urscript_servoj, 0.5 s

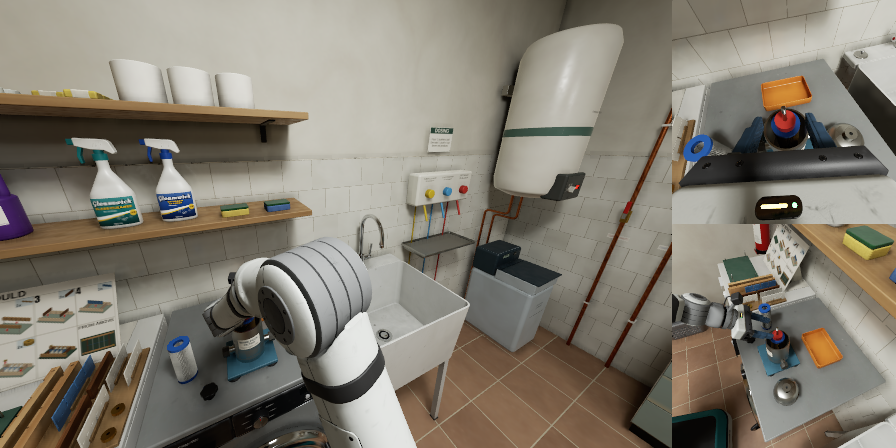R joints -34 22 109 -94 26 -66, 648 274 235, 82 3 -57, 3 -100 0, 60. Torso joints 498. Camera 13 127 721, 91 -23 -33, -25 -97 0
servoj([-0.5857, 0.3773, 1.9099, -1.6430, 0.4490, -1.1492])
rq_move(115)
set_torso([0.498])

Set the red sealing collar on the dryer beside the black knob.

servoj([-0.5537, 0.4918, 1.8587, -1.8050, 0.4357, -0.9940])
